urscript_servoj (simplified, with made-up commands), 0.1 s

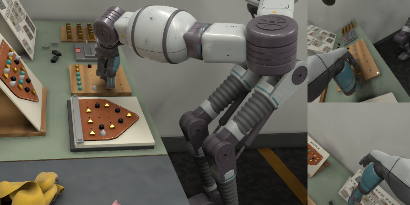R joints 109 36 -39 104 54 -111 43, 773 -186 1200, 0 0 -100, 100 0 0, 119, tips 21 -14 152, 30 130 154, 6 130 155. L joints 101 55 -83 113 99 -59 -46, 602 127 804, 1 5 -100, 10 99 5, 8, tips 24 -38 134, 26 -78 135, 9 -55 92. Torso joints 375. Camera 1036 1355 1357, -40 -81 -42, -91 41 8
right: servoj([1.8988, 0.6292, -0.6890, 1.8166, 0.9432, -1.9345, 0.7560])
right: rq_move(0)
right: set_thumb([0.021, -0.014, 0.152])
right: set_index([0.030, 0.130, 0.154])
right: set_middle([0.006, 0.130, 0.155])
left: servoj([1.7600, 0.9596, -1.4445, 1.9701, 1.7281, -1.0379, -0.7956])
left: rq_move(238)
left: set_thumb([0.024, -0.038, 0.134])
left: set_index([0.026, -0.078, 0.135])
left: set_middle([0.009, -0.055, 0.092])
set_torso([0.375])

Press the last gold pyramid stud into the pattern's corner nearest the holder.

left: servoj([1.7482, 0.9579, -1.4472, 1.9654, 1.7193, -1.0293, -0.8010])
left: rq_move(245)
left: set_thumb([0.025, -0.041, 0.134])
left: set_index([0.027, -0.075, 0.135])
left: set_middle([0.009, -0.055, 0.093])
